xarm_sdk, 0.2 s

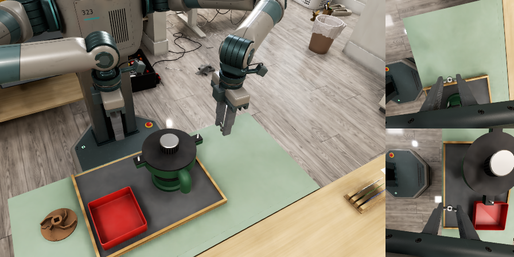R 528 -113 171, 0 0 -100, 99 -13 0, 35. L 639 181 155, 0 -1 -100, 100 -7 0, 35. Base. Camera 1121 -231 781, -59 37 -72, 49 87 5
right.set_servo_cartesian([528.2, -113.0, 170.5, -179.9, -0.3, 82.3])
right.set_gripper_position(231)
left.set_servo_cartesian([638.9, 180.8, 155.4, 179.9, 0.3, 85.9])
left.set_gripper_position(231)
base.move(0.0, 0.0, 0.0)

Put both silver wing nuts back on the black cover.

right.set_servo_cartesian([575.6, -105.4, 208.9, -179.9, -0.2, 89.3])
right.set_gripper_position(173)
left.set_servo_cartesian([638.4, 147.2, 207.6, 180.0, 0.3, 90.9])
left.set_gripper_position(169)
